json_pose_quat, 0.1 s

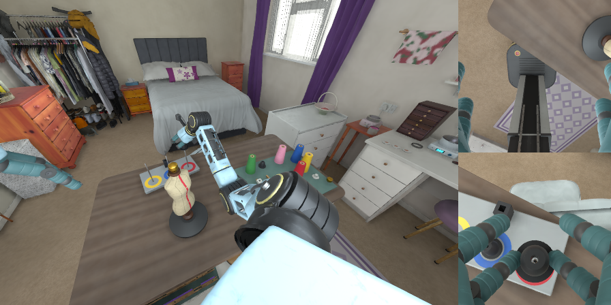R 609 -481 188, 68 -7 -73, -10 -99 1, 40, tips 19 -28 131, 19 28 131, -19 19 130, -19 -19 130. L 452 -15 405, 0 0 -100, 0 -100 0, 112, tips 19 66 131, 19 -66 131, -19 -66 131, -19 66 131. Base. Head -60 39. Camera 108 -65 623, 38 -67 -64, -87 -50 1
{"right": {"position": [0.609, -0.481, 0.188], "rotation": [0.022, 0.929, -0.047, 0.367], "gripper": 0.040, "thumb": [0.019, -0.028, 0.131], "index": [0.019, 0.028, 0.131], "middle": [-0.019, 0.019, 0.130], "ring": [-0.019, -0.019, 0.130]}, "left": {"position": [0.452, -0.015, 0.405], "rotation": [0.001, 1.000, 0.000, -0.001], "gripper": 0.112, "thumb": [0.019, 0.066, 0.131], "index": [0.019, -0.066, 0.131], "middle": [-0.019, -0.066, 0.131], "ring": [-0.019, 0.066, 0.131]}, "base": [0.000, 0.000, 0.000], "head": [-1.051, 0.689]}

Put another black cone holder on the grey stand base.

{"right": {"position": [0.609, -0.480, 0.186], "gripper": 0.041, "index": [0.019, 0.029, 0.131], "middle": [-0.019, 0.003, 0.125], "ring": [-0.019, -0.003, 0.125]}, "left": {"position": [0.452, -0.015, 0.404]}, "head": [-1.050, 0.690]}
